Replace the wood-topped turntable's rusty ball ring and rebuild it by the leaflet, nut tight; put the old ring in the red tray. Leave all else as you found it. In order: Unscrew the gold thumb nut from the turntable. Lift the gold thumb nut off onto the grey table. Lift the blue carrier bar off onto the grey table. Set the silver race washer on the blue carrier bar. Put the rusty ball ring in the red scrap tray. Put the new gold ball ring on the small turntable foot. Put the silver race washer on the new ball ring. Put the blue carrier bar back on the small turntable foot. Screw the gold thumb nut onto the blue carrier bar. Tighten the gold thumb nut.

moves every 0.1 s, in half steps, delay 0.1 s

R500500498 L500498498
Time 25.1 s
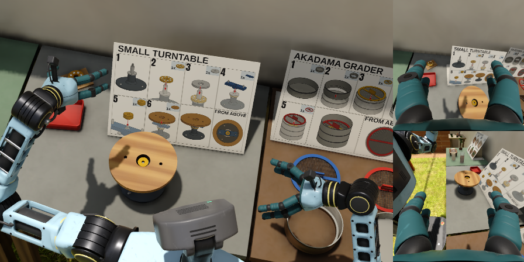C557 R577852435413542528529497596112t519434631i519566631m481566631r481434631e636890375 L457826494536549579593474474112t519566631i519434631m481434631r481566631e411865423

B498503498
B494511494
B488523489
B482534484
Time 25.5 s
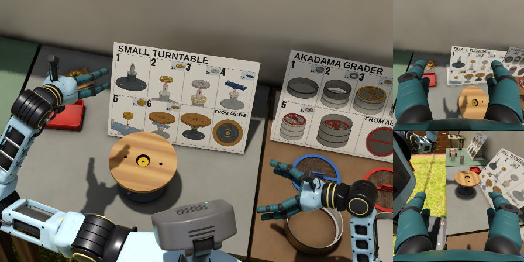C557 R576852434413541528530497595112t519434631i519566631m481566631r481434631e634890373 L457826495536550579593475474112t519566631i519434631m481434631r481566631e410865423

L486502497 B477543479
B473550476
R498498498 B471555474
B471557473
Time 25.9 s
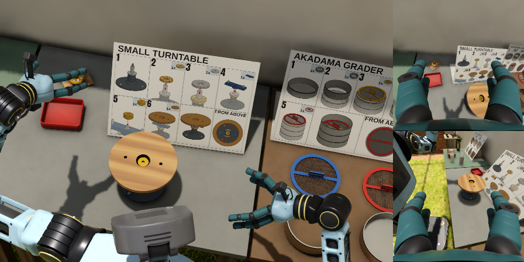C557 R557852427416542534536497593112t519434631i519566631m481566631r481434631e615890364 L442826495541549576591474467112t519566631i519434631m481434631r481566631e394865427

B471556473
B473552474
B476546477
B480538481
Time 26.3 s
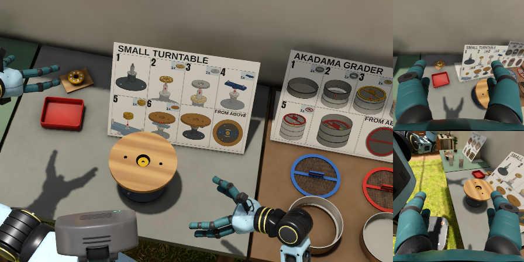C557 R538852421418542540543497590112t519434631i519566631m481566631r481434631e589890353 L428826498547549573588474461112t519566631i519434631m481434631r481566631e373865434

B485528486
B491517492
hold
hold
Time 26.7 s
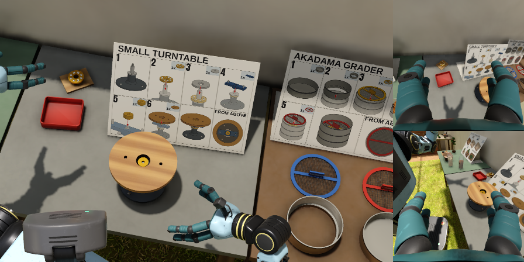C557 R526852419420542544547497588112t519434631i519566631m481566631r481434631e574890348 L419826500550549571586474457112t519566631i519434631m481434631r481566631e362864438

hold
hold
hold
hold
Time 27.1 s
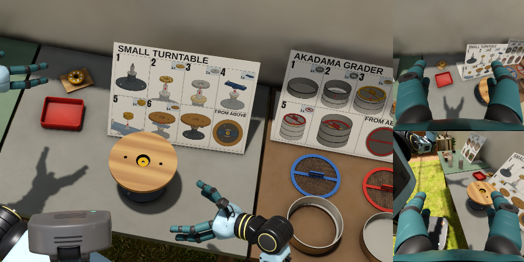C557 R527852419420542544547497588112t519434631i519566631m481566631r481434631e574890348 L421826500550550571587474457112t519566631i519434631m481434631r481566631e362865438

hold
hold
hold
hold
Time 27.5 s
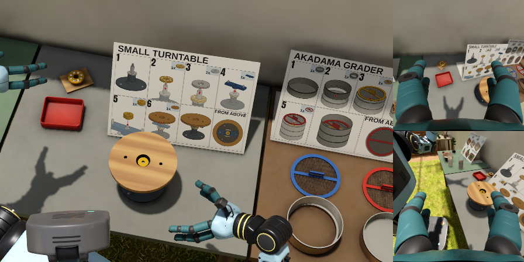C557 R527852419420542544547497588112t519434631i519566631m481566631r481434631e574890348 L420826500550549571587474457112t519566631i519434631m481434631r481566631e362865438

hold
R500508506493502507500t500508500i500492500m500492500r500508500
R501518514487506515500t500512500i500488500m500488500r500512500
R502528522478510524500t500511500i500489500m500489500r500511500
R504536528472512528500t500511499i500490499m500490499r500510499
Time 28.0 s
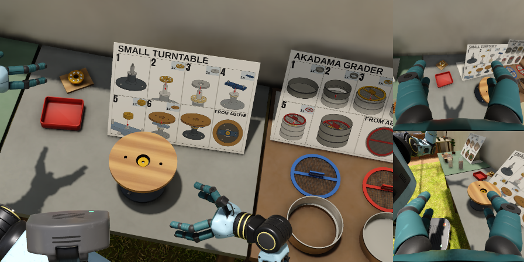C557 R526853420419540543548502588097t519444631i519557632m481557632r481443632e573890348 L420826500550549571587474457112t519566631i519434631m481434631r481566631e362865438

R503540532467514532500t500511500i500489500m500489500r500511500
R503544534467514534500t500511500i500489500m500489500r500511500
R503544536467516536500t500512500i500488500m500488500r500512500
R503544536467516536500t500512500i500489500m500489500r500511500
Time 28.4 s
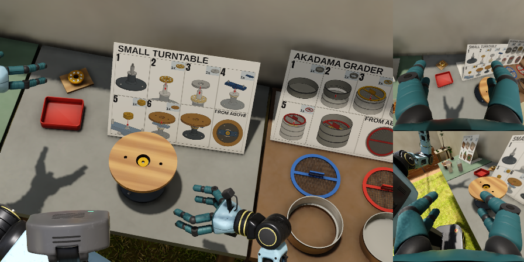C557 R527859426416533542551526582071t519457631i519545631m481545631r481455631e571893347 L420826500550549571587474457112t519566631i519434631m481434631r481566631e362865438

R503544536467516536500t500512500i500489500m500489500r500511500
R503546534465514535500t500506500i500488500m500488500r500512500
R501548534465514535500t500505500i500495500m500495500r500505500
R499548534465516535500t500504500i500495500m500495500r500505500
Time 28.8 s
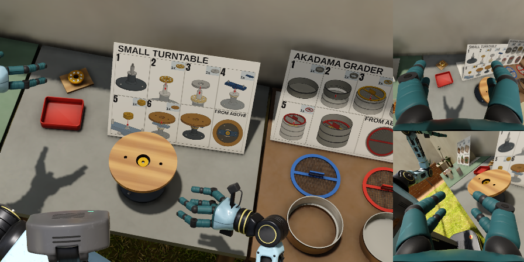C557 R527866432413525544550551570046t519469631i519532631m481532631r481468631e568897346 L420826500550549571587474457112t519566631i519434631m481434631r481566631e362865438

R499548532467516536500t500504499i500494499m500494499r500506499
R501548532467516536500t500512497i500481495m500481495r500519495
R502546530467514536500t500505499i500493498m500493498r500507498
R502548530465514535500t500497501i500503501m500503501r500497501
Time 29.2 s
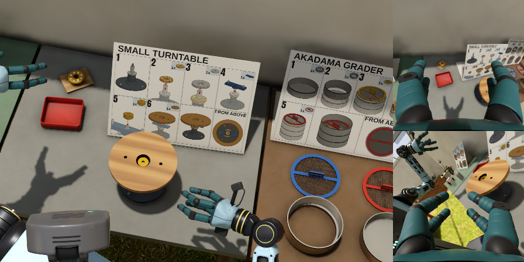C557 R527874437413516547543572555026t519479630i519520629m481520629r481480629e564900345 L420826500550549571587474457112t519566631i519434631m481434631r481566631e362865438

R502546530465516533500
R502548530465516533500
R504548530465516533500
R504548530467516536500
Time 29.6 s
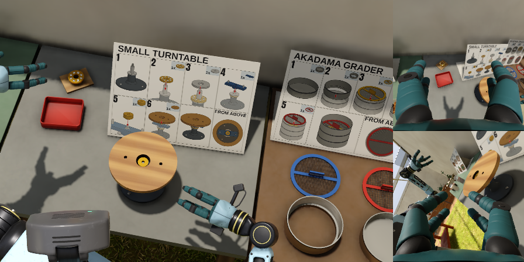C557 R527880442414510550533586539036t519473631i519526631m481526631r481474631e561903344 L420826500550549571587474457112t519566631i519434631m481434631r481566631e362865438

R504548528467514536500
R504548530467516536500
R499550532465516535500
R493552536467514534500
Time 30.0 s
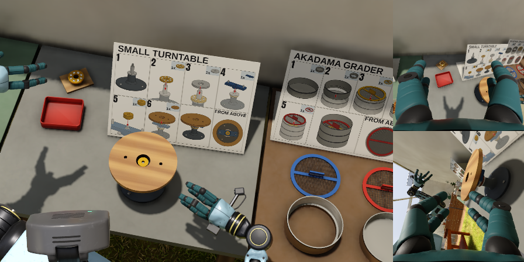C557 R528889448418503557515597517037t519473631i519527631m481527631r481474631e557906344 L420826500550549571587474457112t519566631i519434631m481434631r481566631e362865438

R481552539472512528500
R473546540480510521500
R474532530
hold
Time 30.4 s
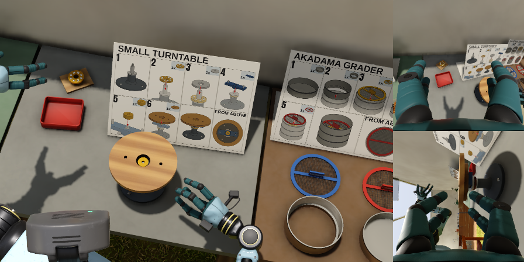C557 R525897455421500561501600502037t519473631i519527631m481527631r481473631e553908346 L420826500550549571587474457112t519566631i519434631m481434631r481566631e362865438

hold
hold
hold
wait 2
R502498496
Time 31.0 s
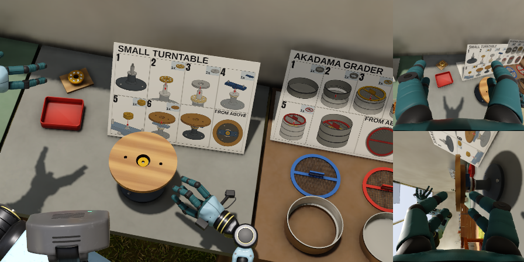C557 R523898456422500562500600500037t519473631i519527631m481527631r481473631e552909347 L420826500550549571587474457112t519566631i519434631m481434631r481566631e362865438

R502498494
hold
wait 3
L504500498
L510502499500502500500
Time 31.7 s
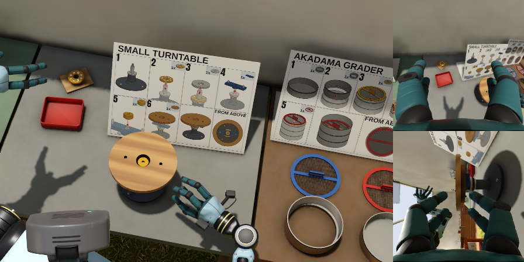C557 R524898456422500562500600500037t519473631i519527631m481527631r481473631e552909347 L420826500550549571587474457112t519566631i519434631m481434631r481566631e362865438

L520508500498504500500e506502506
L532514503496506498500e511506513
L546520504494510498500e517508519
L562524505494512498500e520508524
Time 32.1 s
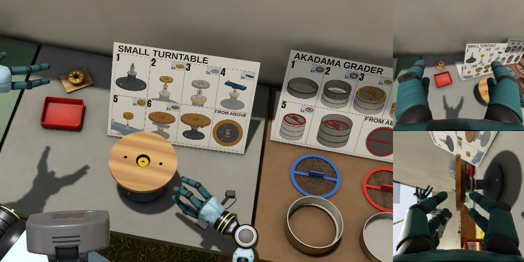C557 R524898456422500562500600500037t519473631i519527631m481527631r481473631e552909347 L423827500551550570586474456112t519566631i519434631m481434631r481566631e363865439

L576530502492516497500e526508528
L591534497492518497500e532508533
L603536492492522497500e537508537
L618538485492524499500e537504539
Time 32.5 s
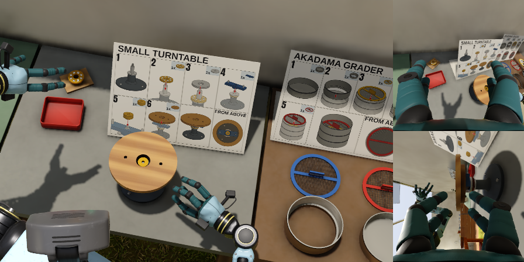C557 R524898456422500562500600500037t519473631i519527631m481527631r481473631e552909347 L434832502557552564582471451112t519566631i519434631m481434631r481566631e366866443

L628540478494526502500e545498544
L635542469494528506500e547494546
L640542457495530508500e550486548
L639544447497532510500e551482546
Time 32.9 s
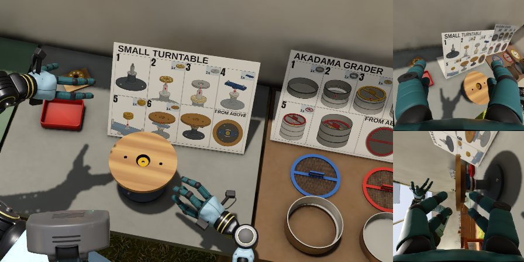C557 R524898456422500562500600500037t519473631i519527631m481527631r481473631e552909347 L453839500564556554576469442112t519566631i519434631m481434631r481566631e372865450

L635548441499532512500e553474544
L628552434501530516500e547468540
L618556433503528518500e547460538
L602560432504526520500e542452531
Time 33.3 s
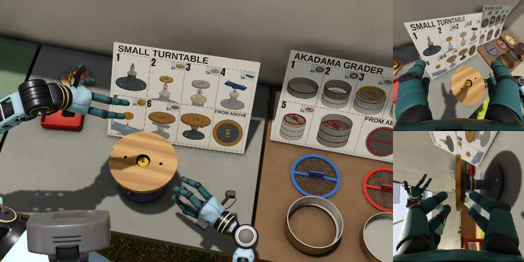C557 R524898456422500562500600500037t519473631i519527631m481527631r481473631e552909347 L475847492567561542568473431112t519566631i519434631m481434631r481566631e380862457

L585564437504524522500e536450527
L569566443506520523500e530444520
Re498498502 L552566452506516523500e529448516
Re498500502 L539564459506512523500e525448514
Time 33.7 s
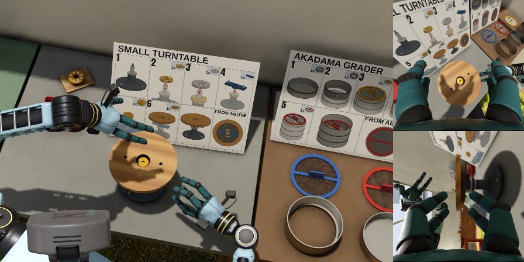C557 R524898456422500562500600500037t519473631i519527631m481527631r481473631e552909347 L490857482564568535561483423112t519566631i519434631m481434631r481566631e387854462

Re502502502 L524560470506510523500e521452510
L516554477506508521500e517458507
Re498502504 L507548485507506519500e512462503
L501538488505504514500e512466501
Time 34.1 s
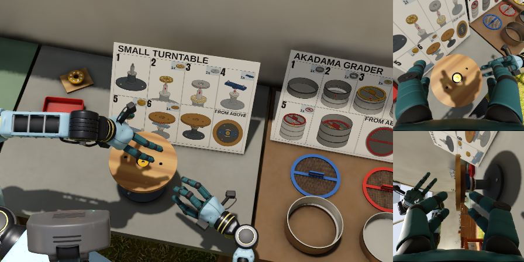C557 R524898456422500562500600500037t519473631i519527631m481527631r481473631e552908347 L495867477557574534558493419112t519566631i519434631m481434631r481566631e390846464

L496530494505502512500e506476500
L496518496e504486500
Le504492500
hold
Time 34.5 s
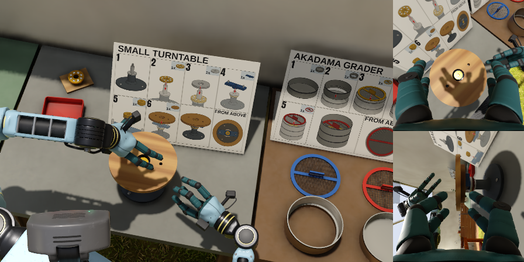C557 R524898456422500562500600500037t519473631i519527631m481527631r481473631e551909347 L495872476552577535557499418112t519566631i519434631m481434631r481566631e391842464

hold
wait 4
L498498496
hold
hold
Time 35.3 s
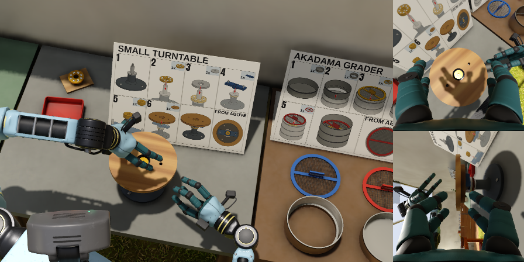C557 R524898456422500562500600500037t519473631i519527631m481527631r481473631e551909347 L495873476552578535557500418112t519566631i519434631m481434631r481566631e391842464

hold
R485498511 L500498498
R472500522
R459500533
R453500536
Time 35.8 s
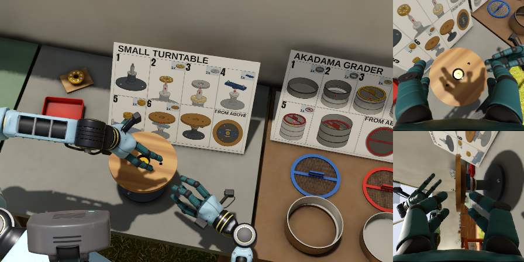C557 R522898457422500562500600500037t519473631i519527631m481527631r481473631e551909348 L495873476552578536557500418112t519566631i519434631m481434631r481566631e391842464

R455498533
R464498527
R477498516
hold
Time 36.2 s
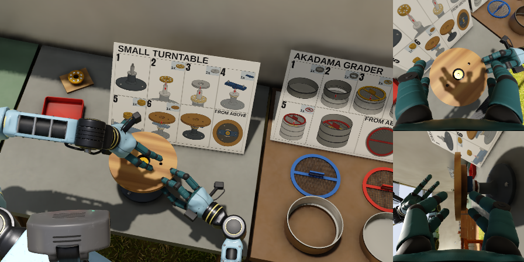C557 R515898463422500562500600500037t519473631i519527631m481527631r481473631e548910353 L495873476552578535557500418112t519566631i519434631m481434631r481566631e391842464

hold
Rt500505500i500495500m500495500r500505500
hold
Rt500505500i500495500m500495500r500505500
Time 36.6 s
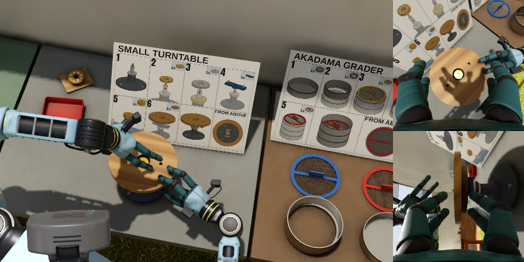C557 R514898464422500562500600500036t519474631i519526631m481526631r481474631e548910354 L495873476552578535557500418112t519566631i519434631m481434631r481566631e391842464

Rt500505500i500495500m500495500r500505500
Rt500505500i500495500m500495500r500505500
Rt500505500i500495500m500495500r500505500
Rt500505500i500495500m500495500r500505500
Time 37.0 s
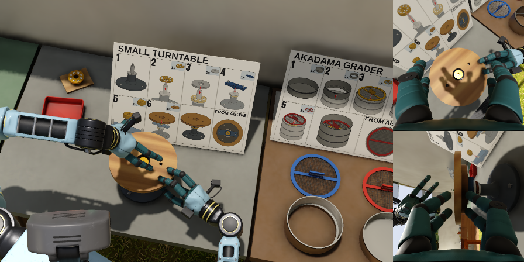C557 R514898464422500562500600500022t519481631i519519631m481519631r481481631e548910354 L495873476552578535557500418112t519566631i519434631m481434631r481566631e391842464

Rt500505500i500495500m500495500r500505500
Rt500505500i500495500m500495500r500505500
Rt500505500i500495500m500495500r500505500
Rt500499500i500495500m500495500r500506500
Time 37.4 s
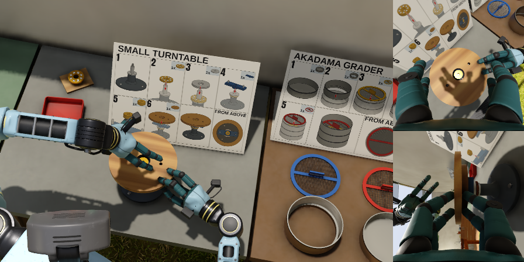C557 R514898464422500562500600500012t519486631i519514631m481514631r481486631e548910354 L495873476552578535557500418112t519566631i519434631m481434631r481566631e391842464

Rt500507497i500490496m500490496r500510496
R498500498t500521489i500471483m500471483r500529483
Rt500532479i500458465m500458465r500543464
Rt500534476i500455459m500455459r500546458
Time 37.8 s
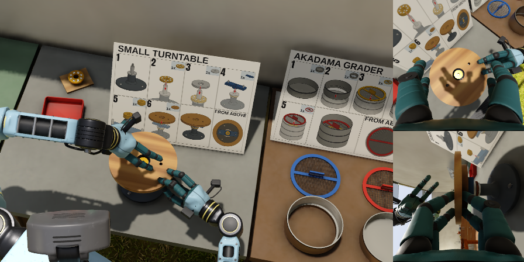C557 R514898464422500562500600500006t519488631i519511631m481511631r481488631e548910354 L495873476552578535557500418112t519566631i519434631m481434631r481566631e391842464

Rt500533477r500545459
Rt500532478m500456460
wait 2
R500500498502500504500
R500498498505500508500
R500498498507500511500
R500498498509500511500
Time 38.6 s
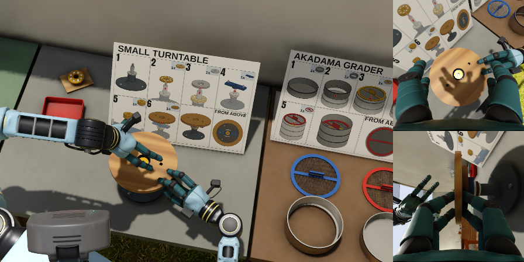C557 R514898464422498562498600501005t519489630i519510631m481510631r481489631e547910354 L495873476552578535557500418112t519566631i519434631m481434631r481566631e391842464

R500494498509500511500
R500490498507500509500
R500484498506500506500
R500480498
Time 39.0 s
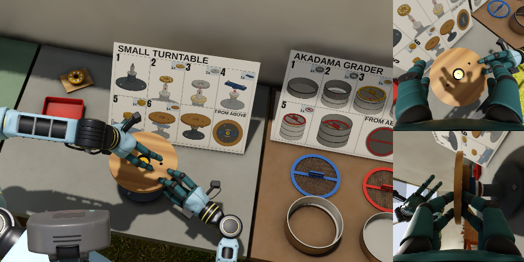C557 R514898464422492562493600505005t519489630i519510630m481510630r481489631e545911355 L495873476552578535557500418112t519566631i519434631m481434631r481566631e391842464

R498478496
R498474496
R498472496
R500468498504500504500
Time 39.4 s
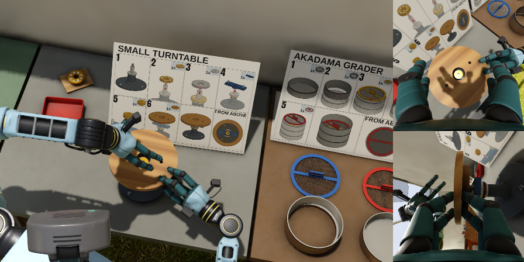C557 R514895464422490562492600506005t519489630i519510630m481510630r481489631e545911355 L495873476552578535557500418112t519566631i519434631m481434631r481566631e391842464

R504460496
R515454489504502504500
R545464469502508502500
R579478446502516502500 L500500496500500502500t500494500i500506500m500506500r500494500
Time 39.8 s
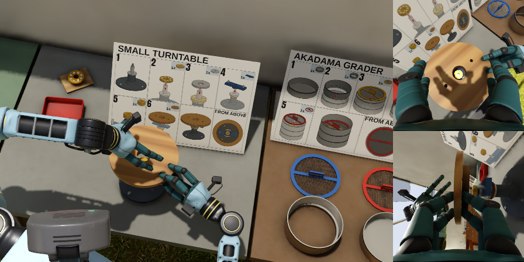C557 R514890464422489562491599507005t519489630i519510630m481510630r481489631e546910355 L495873476552578535557500418112t519566631i519434631m481434631r481566631e391842464

R606492428502522502500 L502506496495500508500t500488500i500512500m500512500r500488500
R621498419502524502500 L504512498491500517500t500488500i500512500m500512500r500488500
R625508418502524502500 L506522500484502527500t500489500i500511500m500511500r500489500
R627516420502524500500 L506528504479502532500t500489500i500511500m500511500r500489500
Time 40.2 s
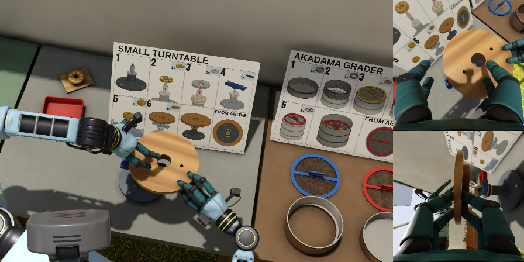C557 R529887455429489570492599507005t519489630i519510630m481510630r481489631e550910344 L495874476549580534556500417095t519555631i519444631m481444631r481556631e393841464

R623530421502524500500 L508532505477504536500t500489500i500511500m500511500r500489500
R618538423502522500500 L506534502475504540500t500489500i500511500m500511500r500489500
R602542432502520502500 L506534502475504540500t500489500i500511500m500511500r500489500
R585540445502516502500 L508536503475504540500t500489500i500511500m500511500r500489500
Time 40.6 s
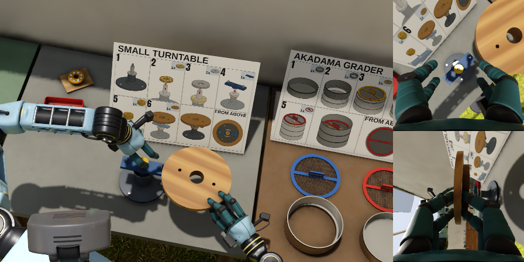C557 R549891443439490578493599508005t519489630i519510630m481510630r481489631e551909331 L496879477534592522555500416069t519542631i519456631m481456631r481544631e402840467

R553528464 L508536503477504540500t500488500i500511500m500511500r500489500
R528514480 L506534502477504540500t500488500i500512500m500512500r500488500
L506530500479504534500t500488500i500512500m500512500r500488500
R502500496 L504524500484502529500t500494500i500512500m500512500r500488500
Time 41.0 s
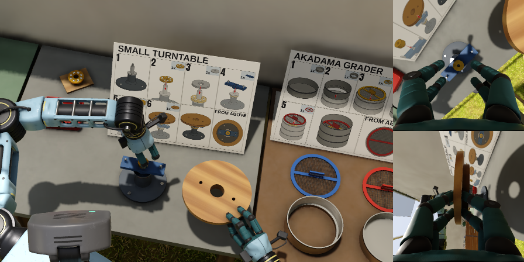C557 R560896437444489582493599508005t519489630i519510630m481510630r481489631e550908327 L497885477513599508553500415042t519527632i519469632m481469632r481531632e414840469

Lt500496499i500506499m500506499r500494499
L498508498495500510500t500496499i500504499m500504499r500496499
Rt500532479i500457461m500457461r500545458 Lt500492497i500511496m500511496r500489496
Lt500498500i500505499m500505499r500495499
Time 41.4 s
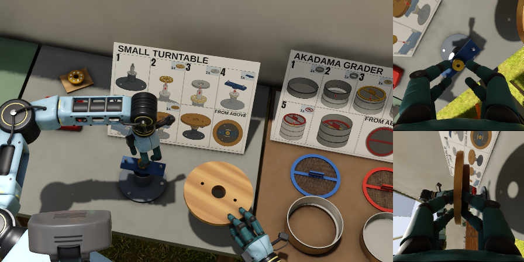C557 R561897436444489582493599508005t519489630i519510630m481510630r481489631e550908326 L497888477501600501552500415025t519520631i519479631m481479631r481521631e421840469

Lt500503501i500499501m500499501r500501501
hold
L498498500
hold
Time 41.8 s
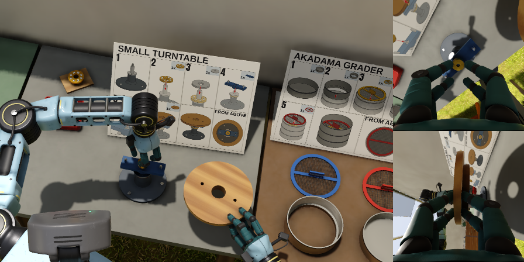C557 R561897436444489582493599508005t519489630i519510630m481510630r481489631e550908327 L497888477500600500552500415018t519518631i519483630m481483630r481517630e421841469

R496496500
R494496500
hold
hold
hold
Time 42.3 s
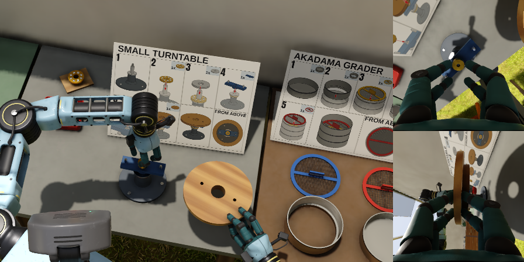C557 R560897436444489582493599508005t519489630i519510630m481510630r481489631e550908326 L497888477500600500552500415022t519519631i519481631m481481631r481519631e421840469

hold
L498504498500528500500
L498508498500558500500
L498514498500592500500
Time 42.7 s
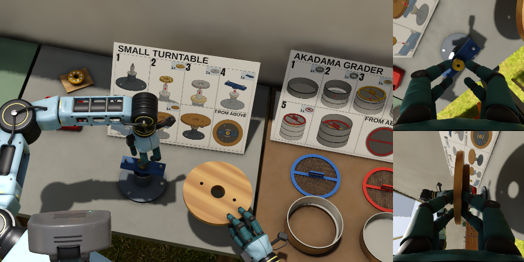C557 R560897436444489582493599508005t519489630i519510630m481510630r481489631e549908326 L497889477500600500546500411022t519519631i519481631m481481631r481519631e421841469

L498516498500616500500e500504500
L498520498500630500500
L496520500500636500500
L498520500500638498500
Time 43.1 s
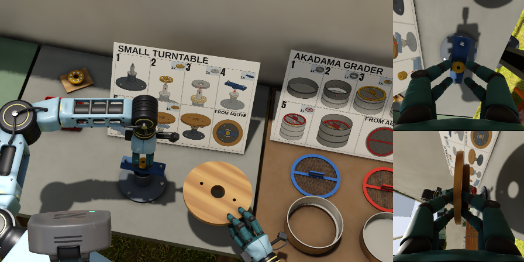C557 R560897436444489582493599508005t519489630i519510630m481510630r481489631e550909326 L497891477499600500487500401022t519519631i519481631m481481631r481519631e421842469

L498518500500640500500
L498518498500638500500
L498518498500632500500
L498522498500608500500
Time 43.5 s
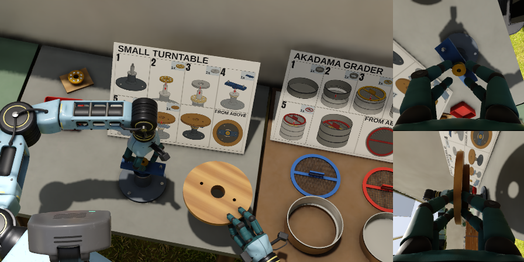C557 R560897436444489582493599508005t519489630i519510630m481510630r481489631e550909326 L497895477500600500422500437022t519519631i519481631m481481631r481519631e421844469

Rr500545456 L496524498500580500500
L496518498500546500500
hold
L498504498500508500500
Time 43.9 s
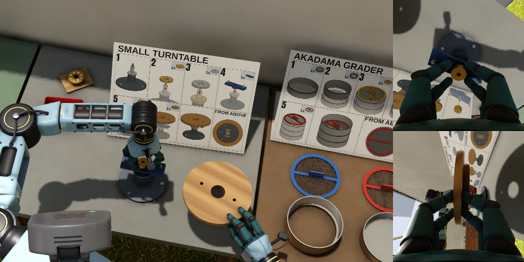C557 R560897436444489582493599508005t519489630i519510630m481510630r481489631e550909326 L497898477500600500403500475022t519519631i519481631m481481631r481519631e421846469

hold
hold
L498498500
Lt500495500i500505500m500505500r500495500
hold
